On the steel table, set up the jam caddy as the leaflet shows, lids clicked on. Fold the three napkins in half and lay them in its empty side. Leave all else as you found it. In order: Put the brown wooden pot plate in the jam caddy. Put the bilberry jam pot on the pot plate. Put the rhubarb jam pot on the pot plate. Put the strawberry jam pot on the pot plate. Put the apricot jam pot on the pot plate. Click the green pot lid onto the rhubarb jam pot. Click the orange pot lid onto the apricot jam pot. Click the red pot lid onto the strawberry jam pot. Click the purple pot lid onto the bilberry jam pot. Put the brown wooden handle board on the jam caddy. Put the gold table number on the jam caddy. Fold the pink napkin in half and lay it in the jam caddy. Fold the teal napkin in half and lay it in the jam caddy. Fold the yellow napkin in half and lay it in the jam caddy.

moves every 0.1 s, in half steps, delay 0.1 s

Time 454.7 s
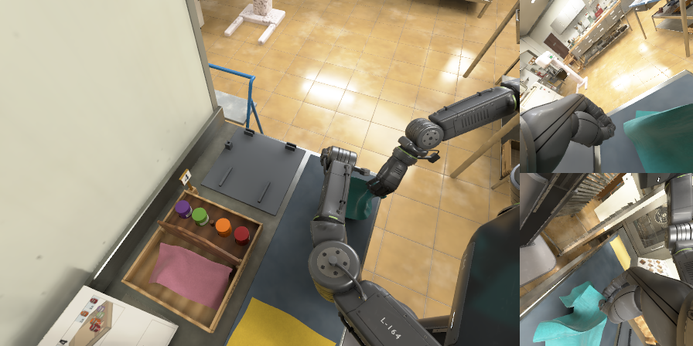C558 R582679345472595514458501409000t514539601i517550605m503546604r489543602l477545592e668606370 L554687371500600500482500402000t512461603i518455606m503459605r489459602l477458592e532633276

R501448496e498450501 L501448496e503450503
R499450498e498452501 L501450496e503450503
R499454496e498452501 L501452496m500501500e506452502
R501464496e495456503 L501462496e508458502
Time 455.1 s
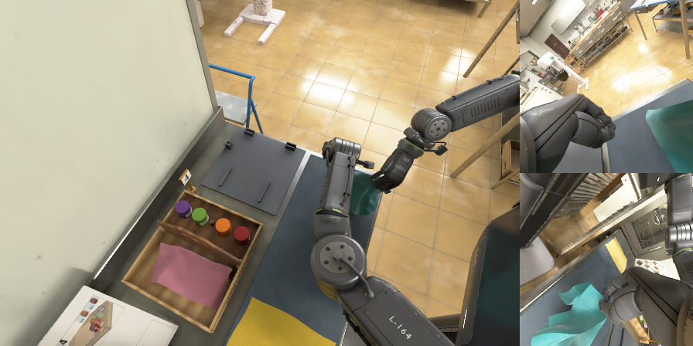C558 R581670345472595513458501409000t514539601i517550605m503546604r489543602l477545592e668597370 L554679371500600500482500402000t512463603i518455605m503459604r489458602l477456592e531624276

R501478496
L501490496
hold
hold
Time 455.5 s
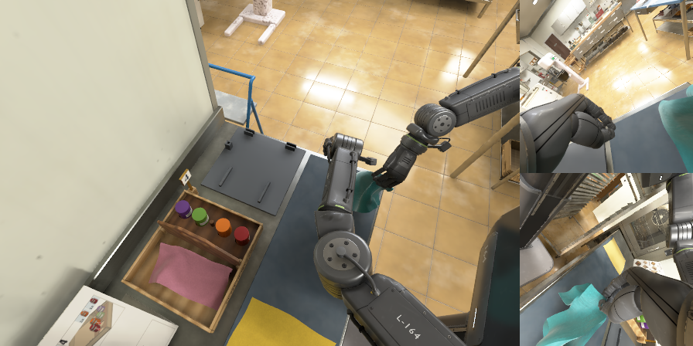C558 R582668345472595513458501409000t514539601i517550605m503546604r489543602l477545592e667594370 L554676371500600500482500402000t512463603i518455605m503459605r489458602l477456592e532621276

hold
hold
hold
Li499503499
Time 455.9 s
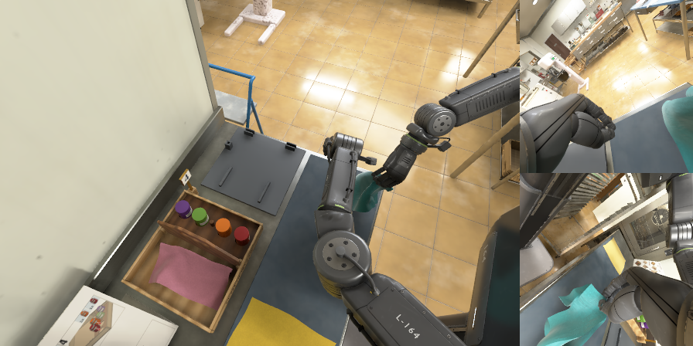C558 R581668345472595513458501409000t514539601i517550605m503546604r489543602l477545592e667594370 L554676371500600500482500402000t512463603i518455605m503459605r489458602l477456592e532621276

hold
hold
Lt501497500
hold
hold
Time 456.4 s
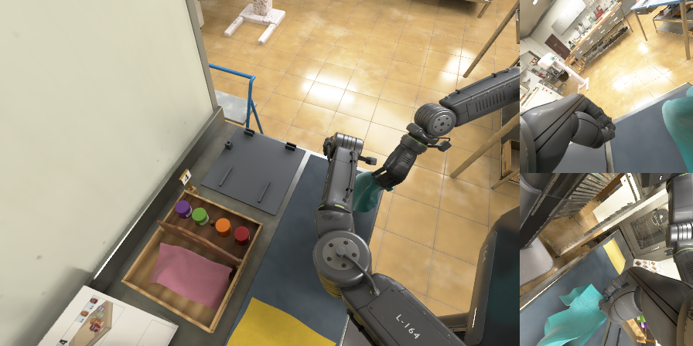C558 R581668345472595513458501409000t514539601i517550605m503546604r489543602l477545592e667594370 L554676371500600500482500402000t513463604i518456605m503459605r489458602l477456592e532621276

Lt500497499
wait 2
R499490496499500498500 L492498491
R497482495496500493500 L484498483501502498500t500499499i500501499m500499500r500499500l500499500
R493472494493500488500 L470496473499502498500t500504500i500498500m500495500r500495500l500495500
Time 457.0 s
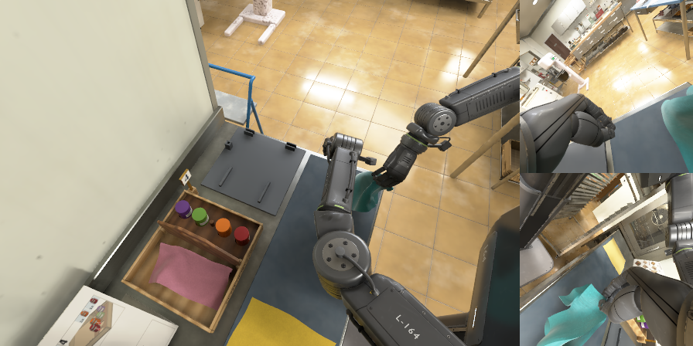C558 R581667345474596513458500409000t514539601i517550605m503546604r489543602l477545592e667594370 L553676370500600500482500402000t512463604i518455605m503459605r489458602l477456592e531621275

R490466493492500483500 L462496466497504495500t500505500
R486460492492500479500 L455496460497504495500t500509501i500495501m500492501r500492500l500495500
R486456492490500476500 L452498457497506495500t500505501i500497500m500496501r500496500l500496500
R486456492490502476500 L450498456497506495500t500506501i500495500m500494501r500494500l500494500
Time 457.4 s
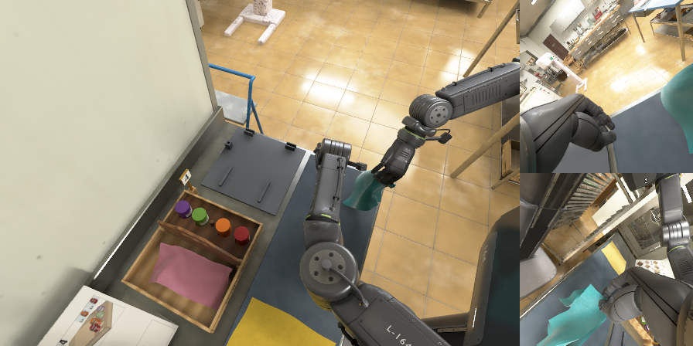C558 R580661344485599508458500409000t514539601i517550605m503546604r489543602l477545592e664596373 L546676364503600499479499402006t512470604i518451606m503452605r489451602l477450592e524622269

R484458489488502478500 L449498454498506493500t500502501i500498500m500498500r500498500l500497500
R482460484488500478500 L451498453498506493500t500505500i500495500m500495500r500495500l500495500
R479464479488500476500 L451498453498506493500t500501500i500499500m500499500r500499500l500499500
R474468474490500476500 L452498451498506493500t500505500i500495500m500495500r500495500l500495500e467500461
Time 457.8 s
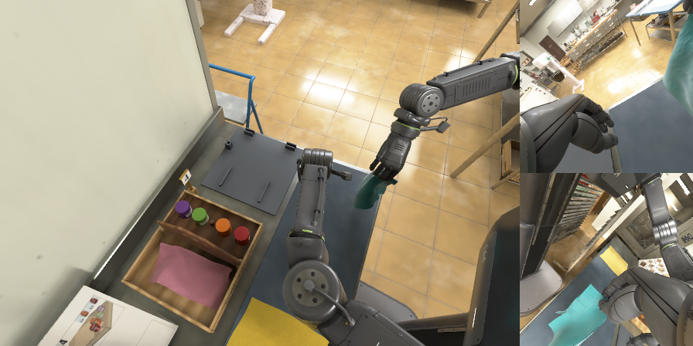C558 R577654342498600501457500410000t514539601i517550605m503546604r489543602l477545592e657599376 L537676357506600497476499403014t512474605i518447606m503447606r489446602l477445592e518623262

R470472466490500476500 L452498449496506491500t500501500i500499500m500499500r500499500l500499500
R467478461490500478500 L455500445495506488500t500506500i500494500m500494500r500495500l500494500
R466482459490500478500 L460500443494506486500t500501500i500499500m500499500r500499500l500499500
R464486458490500478500 L465502442494506486500t500506500i500494500m500494500r500495500l500494500
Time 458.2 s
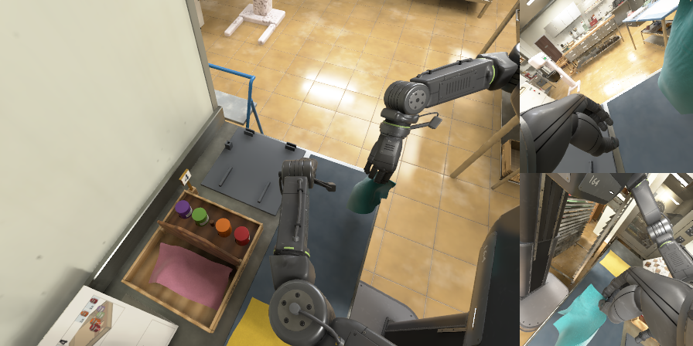C558 R572650336512599494457500410000t514539601i517550605m503546604r489543602l477545592e645604380 L530676348512599495472498404022t512478605i518443606m503443606r489443602l477441592e512624254

R465486456492500479500 L465502442494506486500t501501500i500499500m500499500r500499500l500499500
R465488455491500481500 L465502440494506486500t501506500i500494500m500494500r500494500l500494500
R468490453491500481500 L465502440494506486500t500501500i500499500m500499500r500499500l500499500
R468492453490502483500e429512502 L468502439494508484500t500506500i500494500m500494500r500494500l500494500
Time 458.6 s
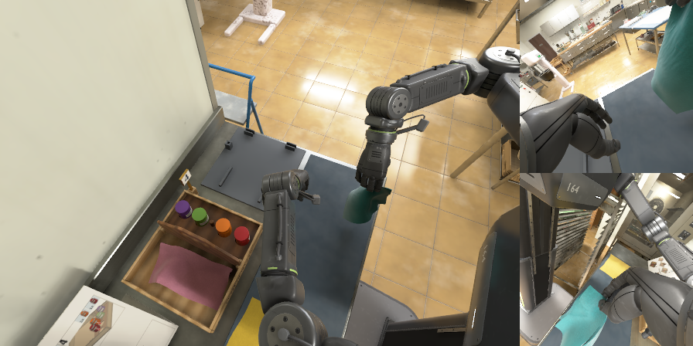C558 R566648329524596489458500409000t514539601i517550605m503546604r489543602l477545592e633608381 L524676338520597491469497405030t513482605i518439606m503439606r489439602l477437592e509626247

R468494453492500483500 L470504439494506484500t500501500i500499500m500499500r500499500l500499500
R468496453494500486500 L472504438494506484500t500506500i500494500m500494500r500494500l500494500
R470496452493500488500e434500498 L478506440494506484500t500501500i499500500m500499500r500499500l500499500e489506466
R470498452493500488500e439498495 L482508441495508482500t500506500i500494500m500494500r500494500l500494500e492506469
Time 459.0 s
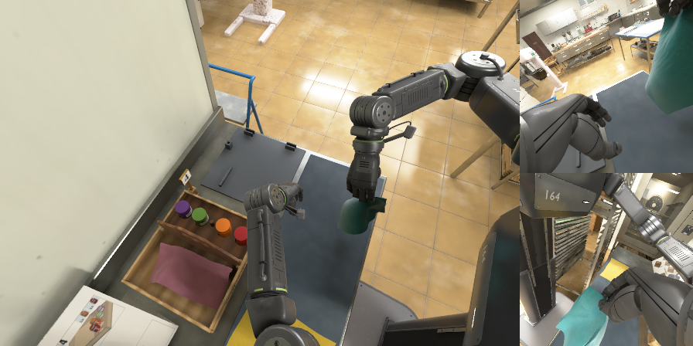C558 R561647321533593485458500409000t514539601i517550605m503546604r489543602l477545592e621610381 L519677328529595487465498406038t513486605i518435606m503435606r489434602l477432592e507628240

R472498452493500488500 L484510441495508482500t500501500i500499500m500499500r500499500l500499500
R472500452493502488500 L486510440495508482500t500507500i500494500m500494500r500494500l500494499
R472500452493502488500 L489510443495508482500t500502500i500499500m501499500r500499500l500500499
R475500457495500490500 L492510448495506482500t500507500i500494500m501494500r500494500l500494499
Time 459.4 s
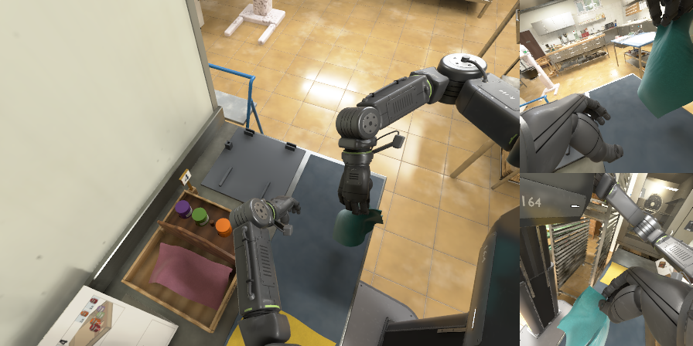C558 R557647315540590481457500410000t514539601i517550605m503546604r489543602l477545592e613610380 L517679320537591483461499408046t512490605i518431606m503431606r489431602l476429592e506629235

R478498462496500491500 L494508457496506484500t500502500i500498500m500498500r500498500l500498500
R484500470498500493500 L495506465497504489500t500506499i500494499m500494499r500494500l501495500
R490500478497500495500 L497504474496504493500
hold
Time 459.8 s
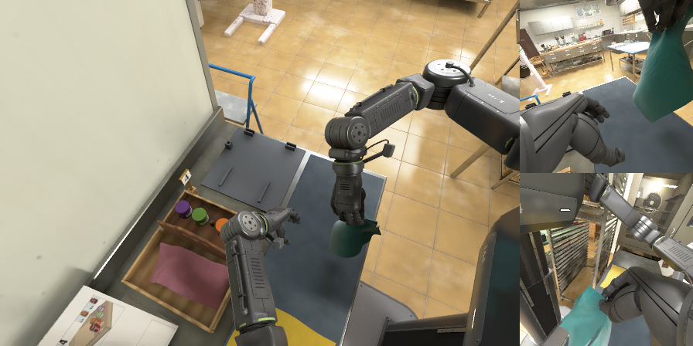C558 R552647308545587479457500410000t514539601i517550605m503546604r489543602l477545592e604612378 L515680312545587480458500409057t512495604i518426605m503425605r489425603l477424591e506631231

R500498494 L500500492i500499500m500499500l500499500
L501500496500500500500
hold
hold
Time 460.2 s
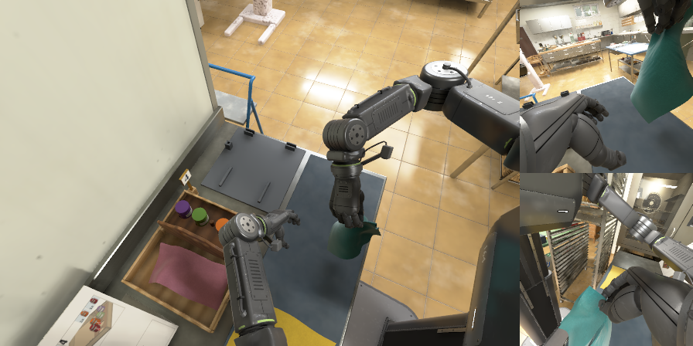C558 R552647308545587479457500409000t514539601i517550605m503546604r489543602l477545592e604612377 L515681311545587479458500409060t512497604i518425605m503424605r489424602l477423591e506632231

hold
hold
hold
hold
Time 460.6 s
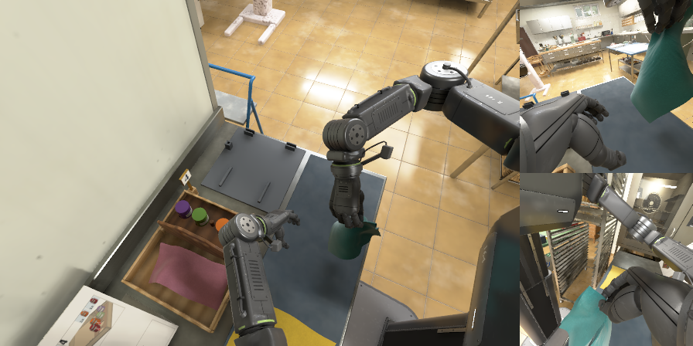C558 R552647308545587479457500409000t514539601i517550605m503546604r489543602l477545592e604612377 L515681311545587479458500409060t512497604i518425605m503424605r489424602l477423591e506632231

hold
hold
hold
hold
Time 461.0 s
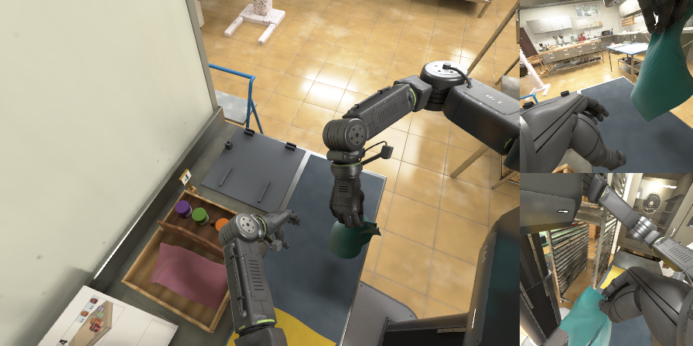C558 R552647308545587479457500409000t514539601i517550605m503546604r489543602l477545592e604612377 L515681311545587479458500409060t512497604i518425605m503424605r489424602l477423591e506632231

hold
hold
hold
hold
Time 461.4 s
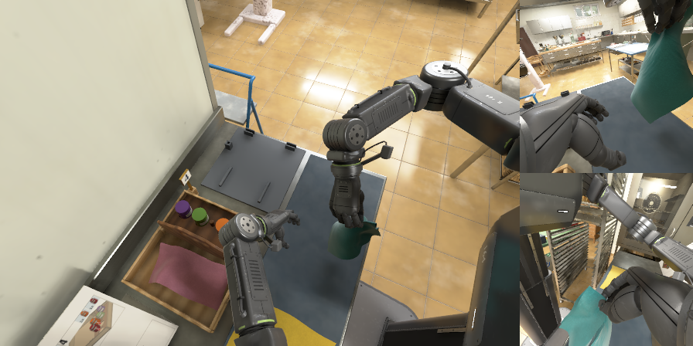C558 R552647308545587479457500409000t514539601i517550605m503546604r489543602l477545592e604612377 L515681311545587479458500409060t512497604i518425605m503424605r489424602l477423591e506632231

hold
hold
hold
hold
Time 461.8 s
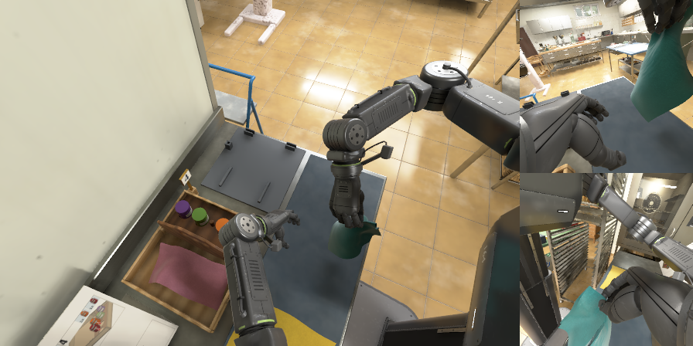C558 R552647308545587479457500409000t514539601i517550605m503546604r489543602l477545592e604612377 L515681311545587479458500409060t512497604i518425605m503424605r489424602l477423591e506632231

hold
hold
hold
hold
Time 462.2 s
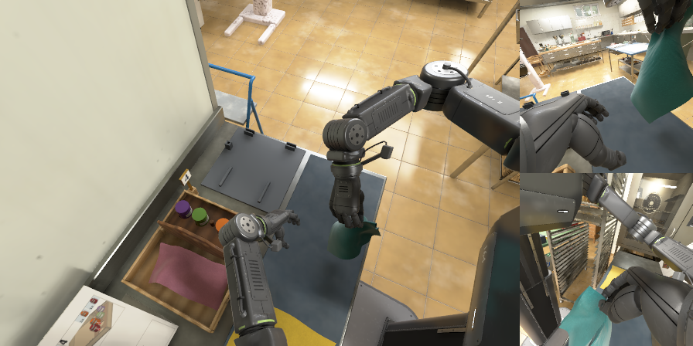C558 R552647308545587479457500409000t514539601i517550605m503546604r489543602l477545592e604612377 L515681311545587479458500409060t512497604i518425605m503424605r489424602l477423591e506632231

hold
hold
hold
R502500494500496500500e490492499 L504498499500502500500
R501500490500492500500e482488497 L508500500500506500500t500502500i500498500m500499500r500499500l500499500e497490510
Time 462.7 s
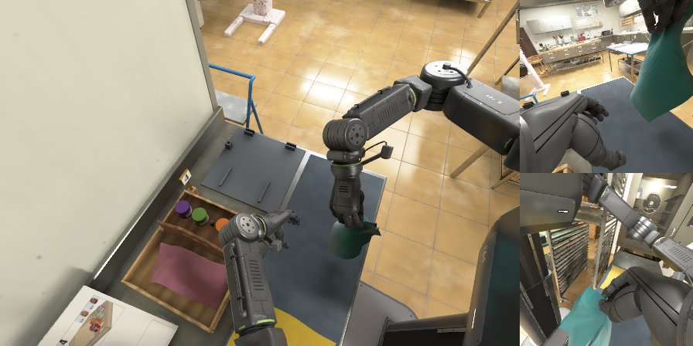C558 R552647308545587479458500409000t514539601i517550605m503546604r489543602l477545592e604612377 L515681311545587479458500409060t512497604i518425605m503424605r489424602l477423591e506632231

R498500485500486500500e473486494 L512500501502510501500m500498500r500498500l500498499
R497500480500482500500e465488490 L514500502501512502500l500499500
R496500476500478500500e460482488 L518502503501514502500t500502500i500498500m500498500r500498500l500497499
R500500473500476500500e454478485 L518502503503516503500i500499500l500498499e502492521
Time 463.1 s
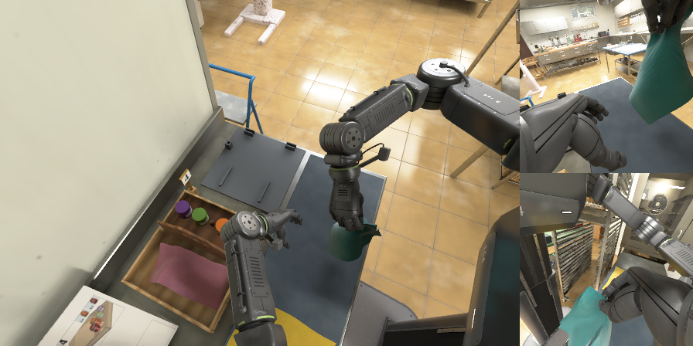C558 R552647306547587482465500406000t514539601i517550605m503546604r489543602l477545592e598610376 L517681312543587477453500412063t512498604i518423605m503423605r489422603l477422591e506630233

R498500472502476501500e451474484 L520502504503516503500t500503500i500497500m500497500r500497500l500497499e502490523
R498500472502476501500e451472482 L520502504503518503500t500501500i500499500m500499500r500499500e501488525
R498500472500474500500e452470480 L520502504503518503500t500503500i500497500m500497500r501497500l500497499e503488526
R500500473500474500500e450470477 L520504504501518502500t500501500i500499500m500499500r501499500l500499500e505490526
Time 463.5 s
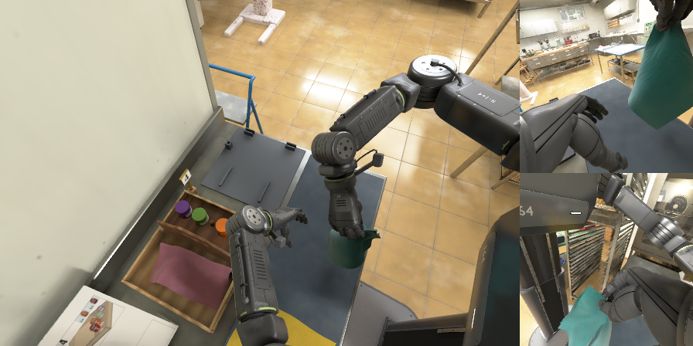C558 R551647302549587490479500402000t514539601i517550605m503546604r489543602l477545592e590605373 L520682313539588474444501417067t512501604i518421605m503421605r489420603l477419589e506628236

R500500473500474500500e451470475 L520502504501516502500t500503500i500497500m500497500r500497500l500498499e505490526
R500500473500476500500e451468473 L522502504501516502500t500501500i500499500m500499500r500499500l500499500e505490526
R498500472500476500500e453468470 L522502504503516503500t500503500i500497500m500497500r500497500l500498499e503488526
R498500472500474500500e453470468 L522502504503518503500t500501500i500499500m500498500e505488526
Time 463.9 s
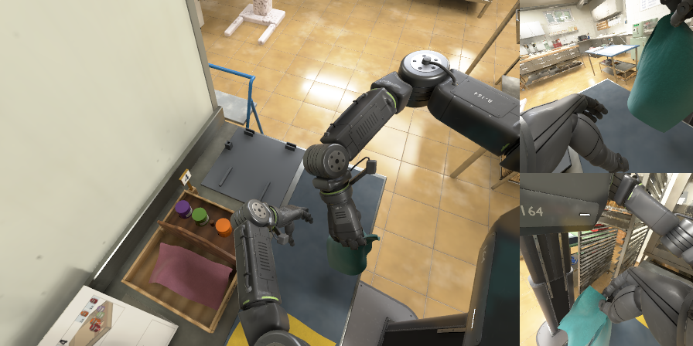C558 R551648298550586496493500400000t514539601i517550605m503546604r489543602l477545592e584601370 L523682314536589471437501422072t512503604i518418605m503418605r490418603l477417589e506627239

R498500472499474502500e456478466 L519502506503518503500t500503500i500497500m500496500r500496499l500497499e507490527
R500500473499474502500e458482467 L520502504501518502500t500501500i500499500m500498500r500499499l500498499e509492527
R500500473500474500500e460488466 L520502504501516502500t501503500i500497500m500497500r500497500l500497498e507490527
R500500473502474501500e459484463 L520502504503516503500i500499500m500499500r500499500l500499499e506490529
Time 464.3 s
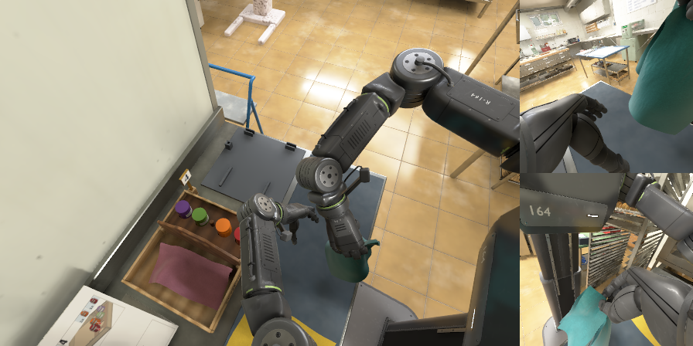C558 R550648294550587504508500400000t514539601i517550605m503546604r489543602l477545592e577596365 L526683315532590469429501430078t512506604i518415605m503415605r490415602l477416588e507625243

R500500473502474501500e460478459 L522502504503516503500t500503499i500497499m500497500r500497500l500498499e507488527
R500500473500476500500e462474460 L520504504503516503500t500501500i500499500m500498500r500499500l500499500e509490527
R498500477500478500500e465480461 L518502503501516502500t500502499i500498499m500497500r500497500l500499500
R500500479500482500500 L515502504501514502500t500501500i499500500m500499500r500499500
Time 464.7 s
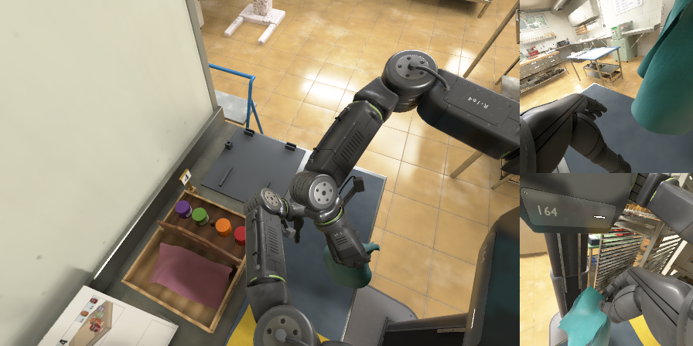C558 R550648289549586512525500403000t514540601i517550605m503546604r489543602l477545592e568592357 L529684316527591468422501438081t513509604i518412605m503412605r490412602l477413586e508623248

R500500485500486500500 L514502502501510502500t500502500i500499500m500498500r500498500l500498499
R501498488500490500500e485492481 L510500501m500499500e504494514
Re489492487 L506498500502504501500i500499500
R501500496499496502500 L504498499
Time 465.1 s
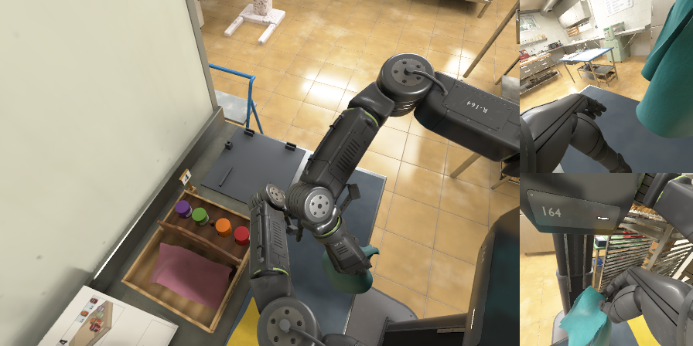C558 R549648287548586516533500405000t514540601i517550605m503546604r489543602l477545592e566590353 L531684316524591467418500442081t513511603i518411604m503410605r489410602l477412586e509622250

R502500499
R502500499
hold
hold
hold
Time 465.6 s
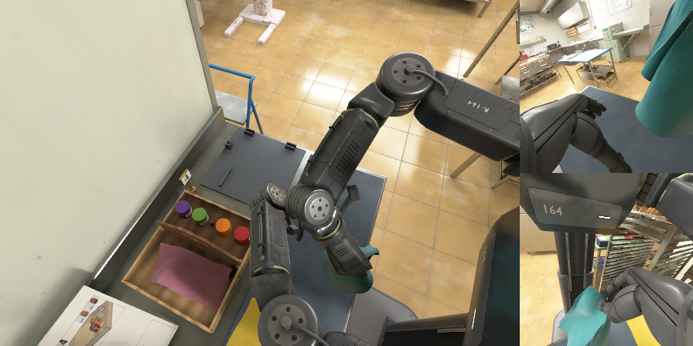C558 R549648287547587517534500406000t514540601i517550605m503546604r489543602l477545592e566590353 L531684316524591467418500443081t513511603i518411604m503410605r489410602l477412585e509622250

hold
hold
R504500499
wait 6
L506498493
L510498488498500499500
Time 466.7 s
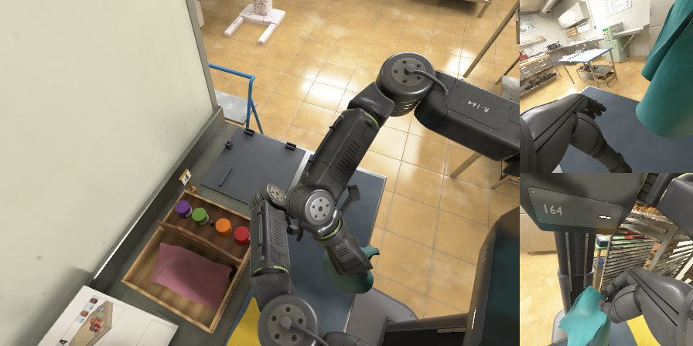C558 R550648287547587517534500406000t514540601i517550605m503546604r489543602l477545592e566590353 L531684316524591467418500443081t513511603i518411604m503410605r489410602l477412585e509622250

L514498481498502499500
L517498476496502499500
L521498471496504499500
L522500469497504497500
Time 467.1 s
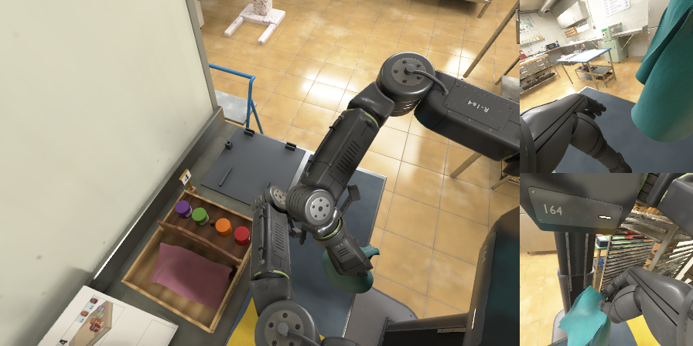C558 R550648287547587517534500406000t514540601i517550605m503546604r489543602l477545592e566590353 L533684313524591466418500443081t513511603i518411604m503410605r489410602l477412585e508622248

L522500469497504497500
L522500467
L524498467496502499500
L524498467497502497500
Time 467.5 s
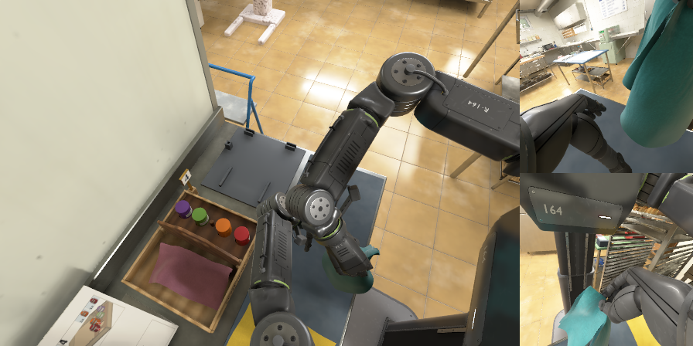C558 R550648287547587517534500406000t514540601i517550605m503546604r489543602l477545592e566590353 L537684307524590463416500445081t513511603i518411604m503410605r489410602l477412585e506622243

L524498467495504496500e492496485
L524498467
L524498467496504499500
L523498469497504497500
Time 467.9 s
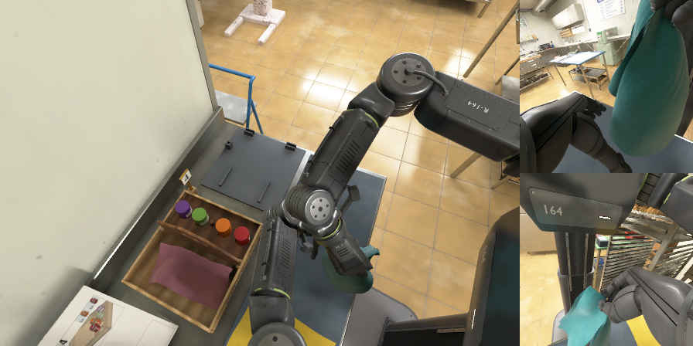C558 R550648287547587517534500406000t514540601i517550605m503546604r489543602l477545592e566590353 L541684302524589461415500447081t513511603i518411604m503410605r489410602l477412585e504622239

L520500473
L517500476497502497500
L514498481
L510498486498502499500
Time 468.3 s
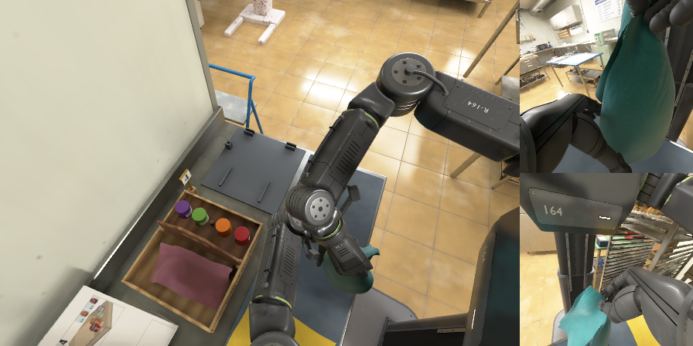C558 R550648287547587517534500406000t514540601i517550605m503546604r489543602l477545592e566590353 L543684298525588459415500448081t513511603i518411604m503410605r489410602l477412585e503622237

L507498492
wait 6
L504500499
hold
L504500501
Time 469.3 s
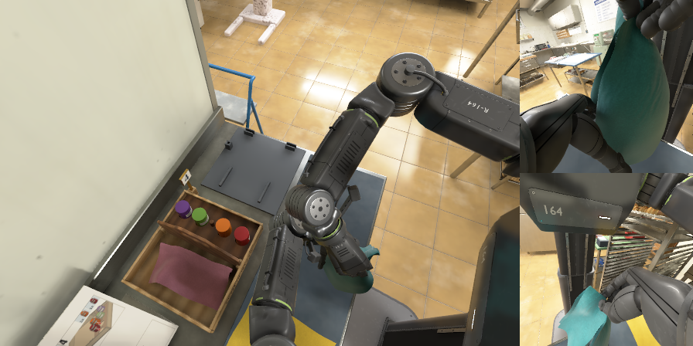C558 R549648287547587517534500406000t514540601i517550605m503546604r489543602l477545592e566590353 L544684297525588459414500449081t513511603i518411604m503410605r489410602l477412585e503622236

hold
hold
hold
Lt500497501i500502501m500503500r500503500l500502501
Lt500493502m500501500
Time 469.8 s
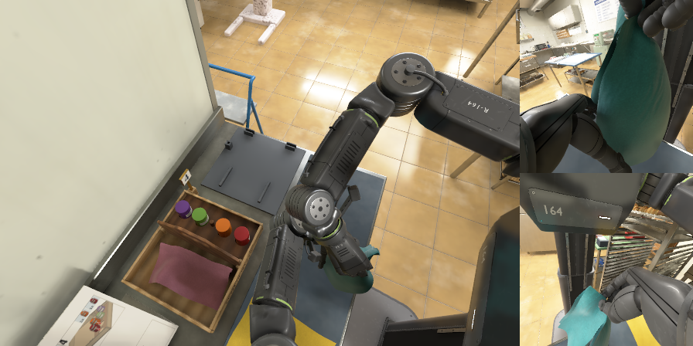C558 R549648287547587517534500406000t514540601i517550605m503546604r489543602l477545592e566590353 L544684297525588458414500449081t513510603i518411604m503411605r489410602l477412586e503622236

Lt500496501m500502500r500502500
Li500502501r500503500l500502501
Lt500494501i500505501m500503500r500503500
Lt499500500i500502500m500502500r500502500l500499500
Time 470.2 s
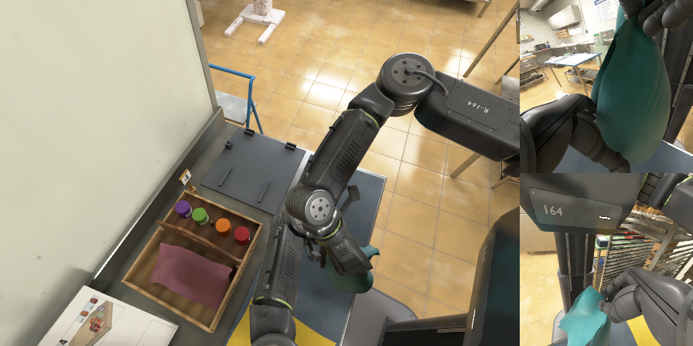C558 R549648287547587517534500406000t514540601i517550605m503546604r489543602l477545592e566590353 L544684297525588458414500449078t513505605i518415606m503413605r490414602l477415587e503622236

Lt500496501m500501500r500504500l500503502
Lt500492501i500499500m500502500r500503500
Lt500499500i500499499m500504500l500501501
Lt500502499i500499499l500501501
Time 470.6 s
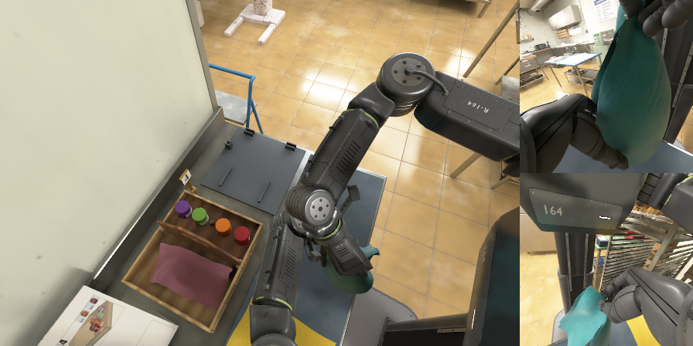C558 R549648287547587517534500406000t514540601i517550605m503546604r489543602l477545592e566590353 L544684297525588458414500449069t512499606i517419607m503416605r490418602l477417589e503622236

Li500499499
Li500497498
hold
Li500496498
Lt500495501i500495499m500502500r500503500l500502501
Lt500498500i500494498r500502500l500499500
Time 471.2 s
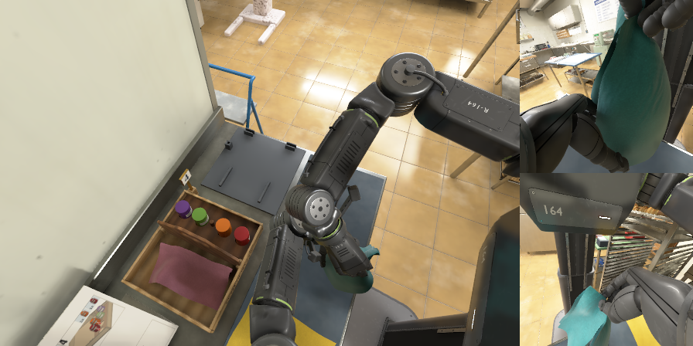C558 R549648287547587517534500406000t514540601i517550605m503546604r489543602l477545592e566590353 L544684297525588458414500449071t512503604i517421607m503418605r490418602l477418589e503622236

Lt500498500i500497498m500502500r500502500l500502501
Li500499499
Lm500501500
Li501498499
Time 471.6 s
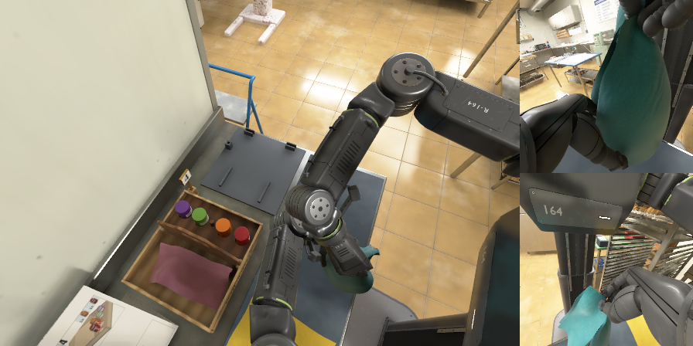C558 R549648287547587517534500406000t514540601i517550605m503546604r489543602l477545592e566590353 L544684297525588458414500449067t512500605i517421607m503421605r490420602l477420590e503622236

Li501497498
Lt500498500i500493498m500501500
Lt500491501i500497499m500503500
Lt500501500i500497499m499500500
Lt500502500i500499499m500499500
Li500497498
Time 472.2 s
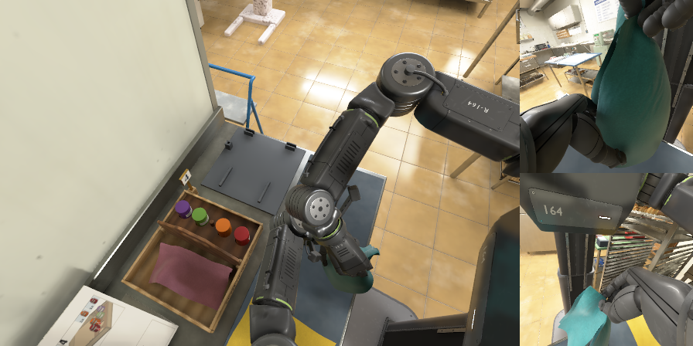C558 R549648287547587517534500406000t514540601i517550605m503546604r489543602l477545592e566590353 L544684297525588458414500449063t512497605i517421607m503422605r490420602l477420590e503622236

Li500497498
Li500497498
Li500497498
Lt500495500i500495499m500502500
Lt501488501i500499500m500504500
Lt501482500i500503501m500505500
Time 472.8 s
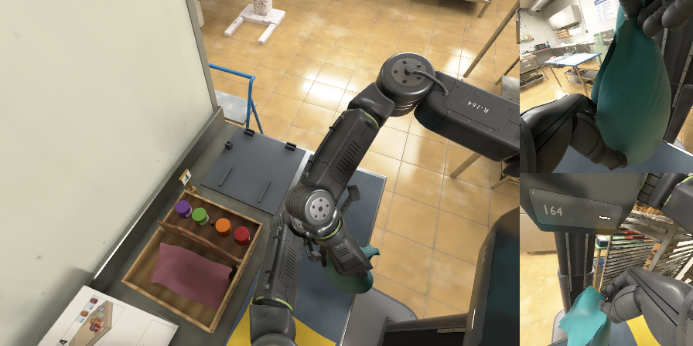C558 R549648287547587517534500406000t514540601i517550605m503546604r489543602l477545592e566590353 L544684297525588458414500449062t513496605i517419607m503422605r490420602l477420590e503622236

Lt500503499i501496499m500501500r500502500l500502501
Li501500498r500503500
Lt499502499i500499499m500501500r500504500l500503501
Lt500505500i500503499m500499500r500501500l500501500
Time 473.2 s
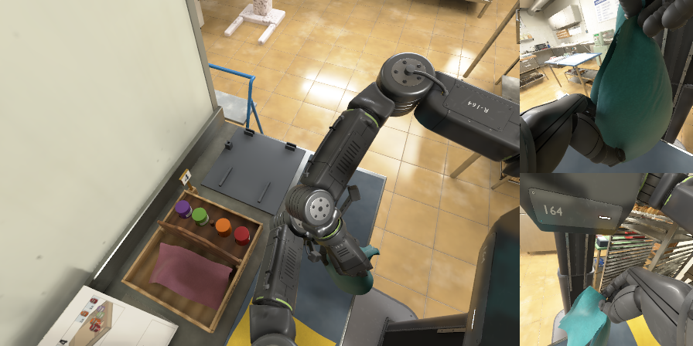C558 R549648287547587517534500406000t514540601i517550605m503546604r489543602l477545592e566590353 L544684297525588458414500449060t513495605i518420606m503424605r490423602l477422591e503622236

Lt500501500i500499499m500502500r500503500l500502501
Lt500502500i500503499r500502500
Li500504500
Li500501500r500502500
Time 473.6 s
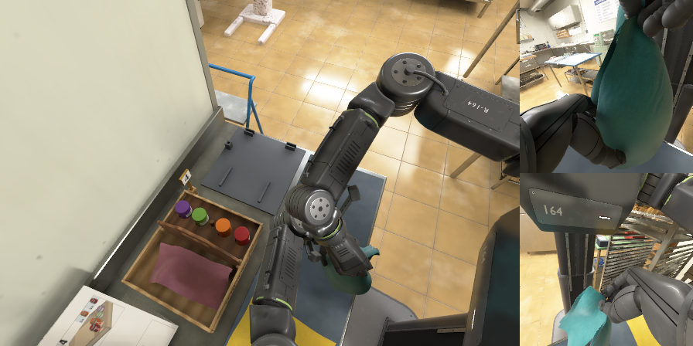C558 R549648287547587517534500406000t514540601i517550605m503546604r489543602l477545592e566590353 L544684297525588458414500449059t512496605i518422605m503426605r490425602l476424591e503622236

Lt500493500i500503501m500502500r500505500l500504500
Lt500499500i500502500r500502500l500502500
Lt500499500i500504500m500502500
Lt500501500i500503500
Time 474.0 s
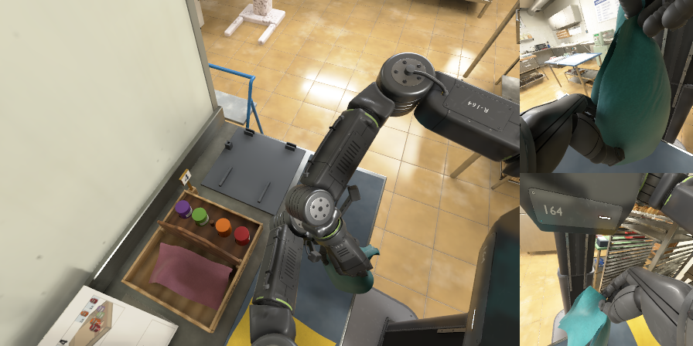C558 R549648287547587517534500406000t514540601i517550605m503546604r489543602l477545592e566590353 L544684297525588458414500449054t513492605i518425606m503427605r490428602l477427592e503622236

Lt500496500i500501500m500501500r500503500l500503500
Lt501489499i500503500m500503500
Lt501482498i500507500m500505499
Li500508500m500506500r500504500l500503500
